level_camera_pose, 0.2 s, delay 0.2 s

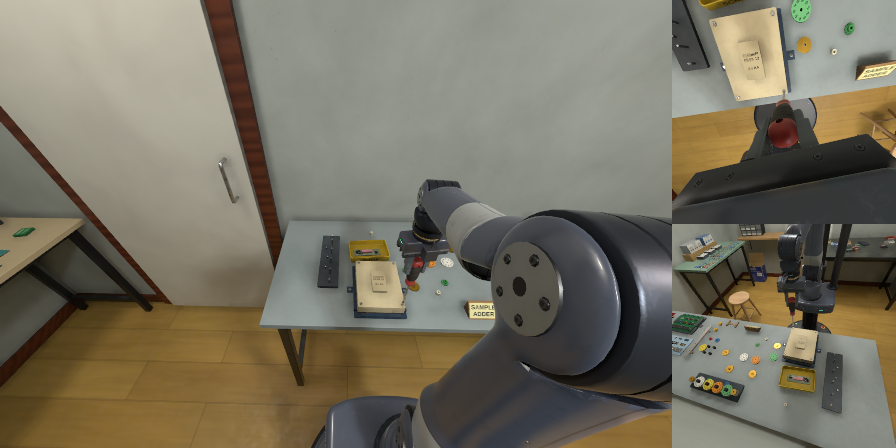R 209 472 382, 1 100 0, 99 -1 12, 31. Base. Camera 1505, 0 64 77, 100 0 0
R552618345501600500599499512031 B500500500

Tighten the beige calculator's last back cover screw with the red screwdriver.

R552618345500600501550499587021
